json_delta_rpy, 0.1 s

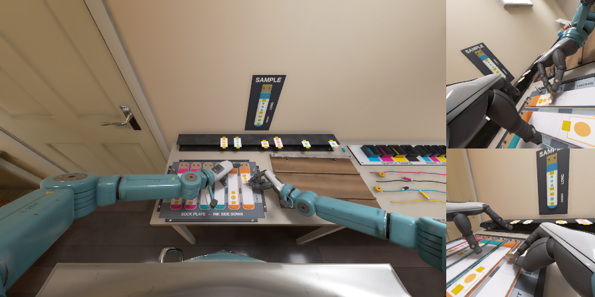R 417 -122 33, 11 80 -59, 97 5 26, 0, tips 15 39 124, 17 49 124, 7 45 63. L 442 -37 60, 29 -36 -88, -64 61 -46, 62, tips 15 7 124, 15 -98 126, 7 -43 74. Base. Head 0 50. Camera 111 0 628, 64 0 -77, 0 -100 0

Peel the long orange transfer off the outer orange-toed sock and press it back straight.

{"left": {"position": {"x": 0.7, "y": 2.3, "z": 1.0}, "rotation": {"roll": -0.9, "pitch": -1.7, "yaw": -3.3}}}
